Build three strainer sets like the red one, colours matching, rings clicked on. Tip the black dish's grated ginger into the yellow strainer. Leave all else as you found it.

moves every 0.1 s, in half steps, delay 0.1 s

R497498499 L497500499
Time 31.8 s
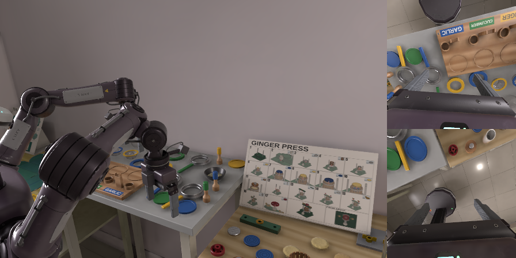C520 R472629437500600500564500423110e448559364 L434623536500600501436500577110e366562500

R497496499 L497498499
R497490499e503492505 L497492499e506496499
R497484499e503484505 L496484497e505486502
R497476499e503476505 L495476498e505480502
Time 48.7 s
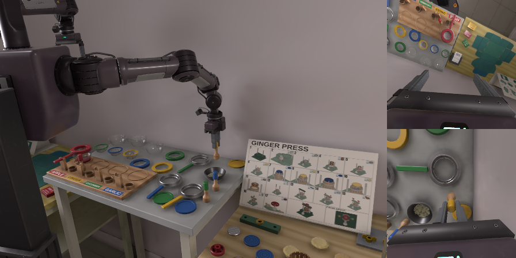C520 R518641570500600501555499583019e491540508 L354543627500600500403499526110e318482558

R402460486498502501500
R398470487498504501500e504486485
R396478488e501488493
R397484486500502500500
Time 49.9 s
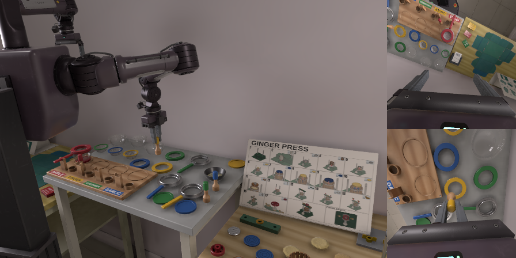C520 R452629562501600500561499579019e492534505 L353543627500600501403499526110e319482558

R395498485500504500500e468504567
R394498487e462494572
R394500487500504500500e450486580
R395504487500504500500e445494578
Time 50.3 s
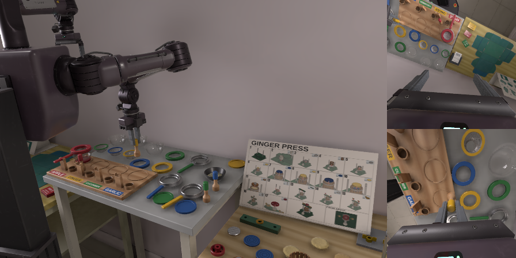C520 R429629560501600500563499578019e486534519 L353543627500600501403499526110e319482558

R397504486e440504574
R395504487501504502500e430510572
R397508486e419496571
R399512485500502500500e414496566
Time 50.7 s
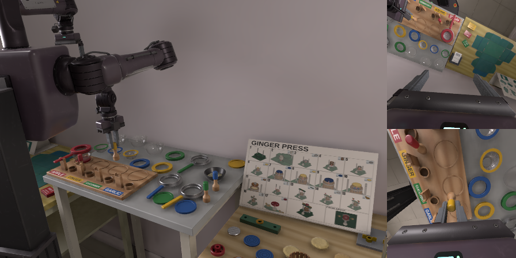C520 R405630557501600500565499576019e472533536 L353543627500600500403500526110e319482558

R400514487500504500500e413510558
R403520487e415524548
R412524489501502502500e425528537
R437528490501502502500
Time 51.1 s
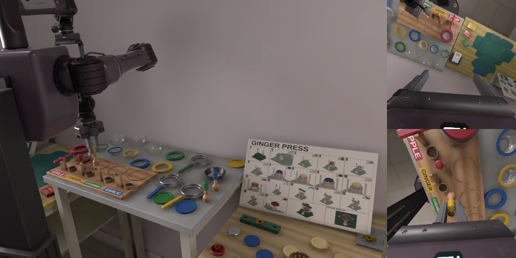C520 R384634555501600500567499574019e452535549 L353543627500600500403500526110e319482558

R465528493500502500500
R487518495500502500500
hold
R503498496
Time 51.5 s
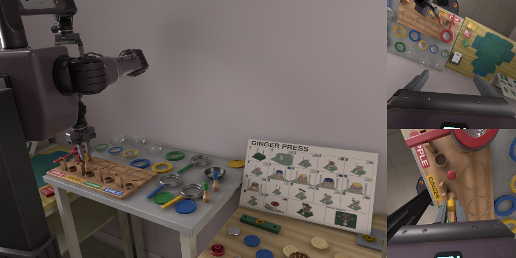C520 R376639554501600500568499573019e442540553 L353543627500600500403500526110e319482558

hold
hold
hold
R503500496
R505500497
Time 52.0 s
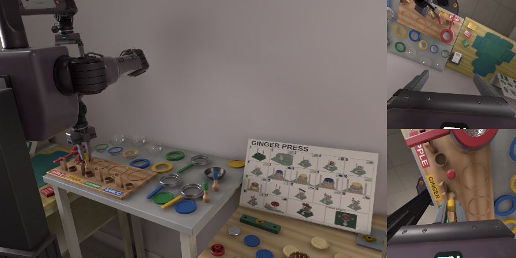C520 R377639554501600500568499573019e443540553 L353543627500600500403500526110e319482558

hold
hold
hold
hold
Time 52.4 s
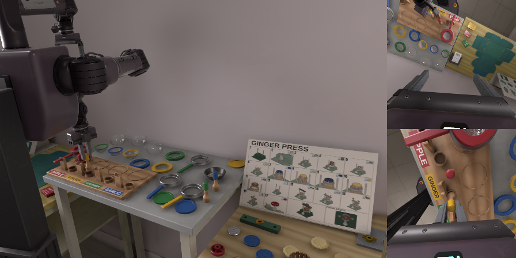C520 R377639554501600500568499573019e443540552 L353543627500600500403500526110e319482558

R500508496
R501516493
R501520493501500502500
R500520496
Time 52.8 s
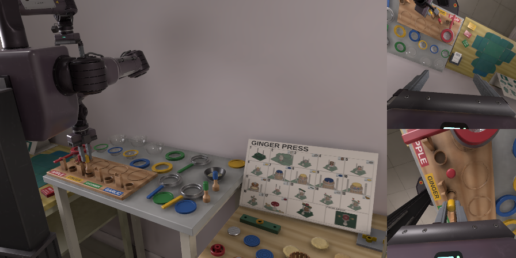C520 R377642553501600500568500573019e443541553 L353543627500600500403500526110e319482558

R501516497
R501510497500498500516
R501506497
R501502497500500500500
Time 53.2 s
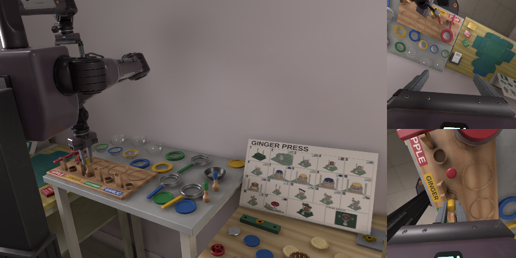C520 R377645553500600500567500574019e443544552 L353543627500600500403500526110e319482558

hold
hold
hold
hold
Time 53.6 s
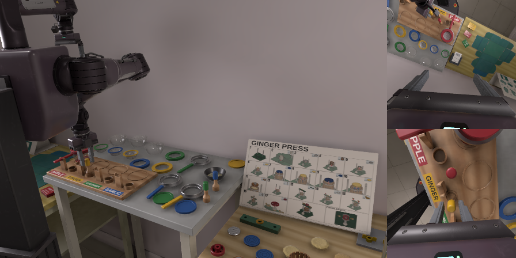C520 R377645553500600500568500574035e443544552 L353543627500600500403500526110e319482558

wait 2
R499482498
R501460497
R511438495e521460497
R527426491500500500540e534438488
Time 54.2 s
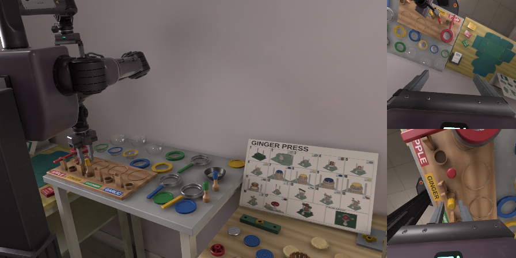C520 R377641553500600500567500574035e444542552 L353543627500600500403500526110e319482558

R551436482500500500540e553440476
R577456471500500500540
R592478464500500500540
R596494460500500500540
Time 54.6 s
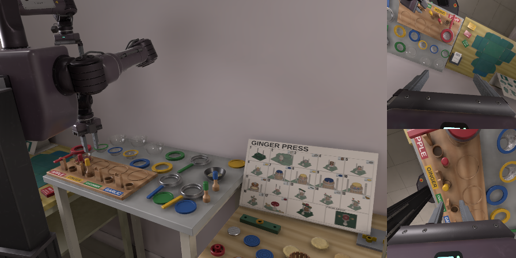C520 R388628550500600500568500574045e455530547 L352543627500600500403500526110e319482558

R595506458500500500533
R592514455e581500425
R589518454
R584520454
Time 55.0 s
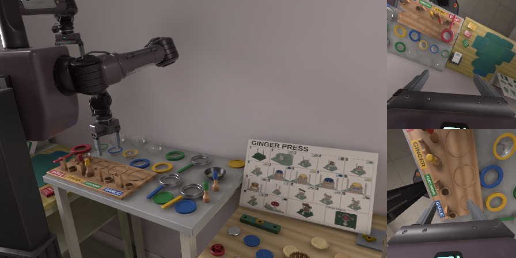C520 R409629541499600500567500574084e476530532 L353543627500600500403500526110e319482558

R585526450
R582528449
R578530446e550536366
R577532444e538544350
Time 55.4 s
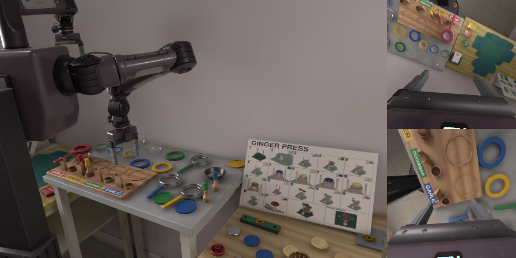C520 R428634530499600500567500574093e491534507 L353543627500600500403500526110e319482558

R577536444e518538346
R577538443
R571540441
R568542442e479496392
